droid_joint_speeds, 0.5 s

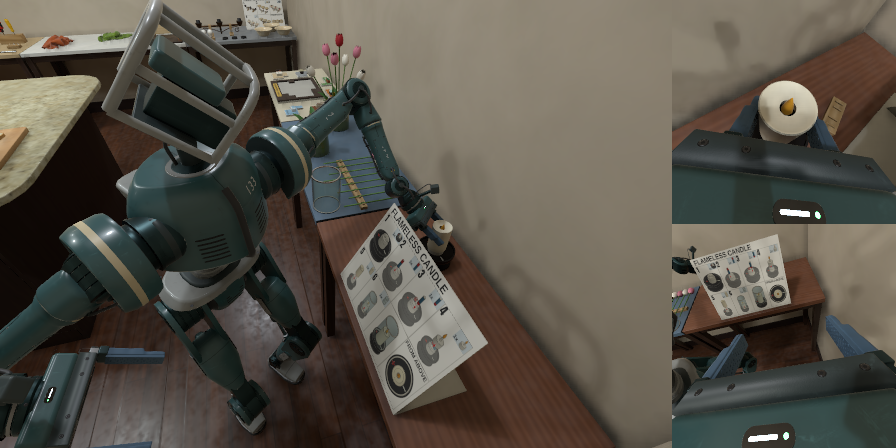R joints -38 54 76 139 -57 75 -26, 289 -298 335, 56 68 -48, 78 -63 2, 110. L joints 3 107 -45 116 -17 -22 -59, 438 495 118, 81 9 -57, 11 -99 -1, 59. Torso joints 396. Base. Camera 591 -271 817, -44 59 -68, 80 60 1

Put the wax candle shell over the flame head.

[0.00, 0.00, 0.00, 0.00, 0.00, 0.00, 0.00, 0.00, -0.02, -0.08, -0.01, -0.04, -0.04, -0.02, -0.02, 0.56, 0.000, 0.000, 0.000, 0.000]
